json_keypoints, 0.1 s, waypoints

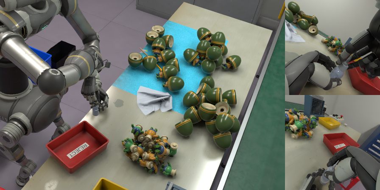R 587 -88 829, 31 7 -95, 25 -97 1, 13, tips 15 26 104, 20 48 105, 7 55 107, -8 36 48, -18 35 43. L 586 -83 789, 17 -95 -25, -99 -17 -1, 22, tips 14 -21 105, 21 -55 105, 6 -55 106, -9 -36 47, -18 -35 43. Camera 1159 -1114 1959, -25 70 -67, 90 43 11
{"right": {"points": [550.4, -96.5, 942.7, 583.3, -72.2, 828.7, 591.4, -103.9, 829.0], "thumb": [14.6, 26.1, 104.4], "index": [20.4, 48.1, 104.6], "middle": [6.7, 54.8, 107.3], "ring": [-8.2, 35.9, 48.1], "little": [-18.2, 35.0, 43.3]}, "left": {"points": [565.7, 31.1, 819.7, 565.4, -86.8, 789.2, 606.4, -79.6, 789.6], "thumb": [13.6, -20.7, 105.2], "index": [20.6, -54.9, 105.3], "middle": [5.7, -55.0, 105.6], "ring": [-8.6, -35.8, 46.7], "little": [-18.3, -34.8, 43.1]}}

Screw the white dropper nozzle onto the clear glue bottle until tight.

{"right": {"points": [553.7, -104.1, 942.1, 579.5, -72.2, 828.1, 594.7, -102.7, 828.1], "thumb": [13.0, 23.8, 104.4], "index": [19.9, 49.5, 103.6], "middle": [7.7, 55.7, 106.3], "ring": [-8.3, 35.6, 47.7], "little": [-17.4, 33.8, 43.6]}, "left": {"points": [566.4, 31.4, 816.7, 573.4, -85.0, 785.1, 599.9, -80.3, 785.2], "thumb": [15.2, -53.7, 92.1], "index": [18.4, -41.7, 101.2], "middle": [4.2, -37.3, 97.9], "ring": [-8.7, -36.0, 46.3], "little": [-18.0, -34.8, 43.2]}}
